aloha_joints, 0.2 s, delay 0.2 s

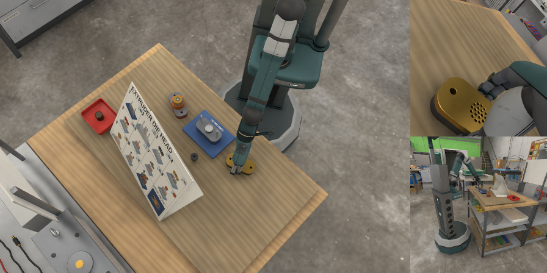R joints 6 18 122 3 4, 573 -37 830, 1 4 -100, 99 -16 0, 55, tips 15 12 125, 21 81 126, 4 82 125. Torso joints 487. Base. Camera 1040 -69 2137, -38 -9 -92, -27 96 1
[0.106, 0.311, 2.122, 0.058, 0.065, 0.57, 0.015, 0.012, 0.125, 0.021, 0.081, 0.126, 0.004, 0.082, 0.125, 0.487, 0.000, 0.000, 0.000]

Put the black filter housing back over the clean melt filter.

[0.105, 0.313, 2.121, 0.064, 0.068, 0.36, 0.019, 0.057, 0.110, 0.020, 0.049, 0.117, 0.004, 0.064, 0.121, 0.487, 0.000, 0.000, 0.000]
